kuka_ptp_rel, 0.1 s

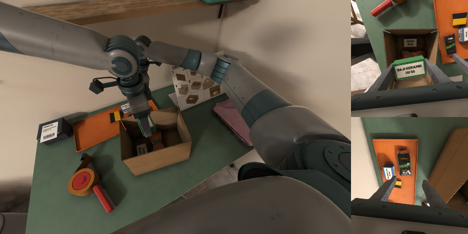R joints 77 23 -74 87 82 -86 -30, 673 -36 1003, 5 27 -96, -100 -2 -5, 82. L joints 115 11 -106 120 106 -70 16, 432 -23 1082, 1 1 -100, 100 6 1, 90. Torso joints 765. Base. Head -22 52. Camera 127 -29 1483, 57 -23 -79, -37 -93 0

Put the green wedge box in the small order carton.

R: PTP_REL {A1 -0.78, A2 -2.10, A3 -0.58, A4 -5.61, A5 0.49, A6 0.16, A7 -6.41}
L: PTP_REL {A1 -1.14, A2 -3.11, A3 0.26, A4 -3.14, A5 -0.21, A6 -0.27, A7 -1.36}
L: GRIP(83.0)
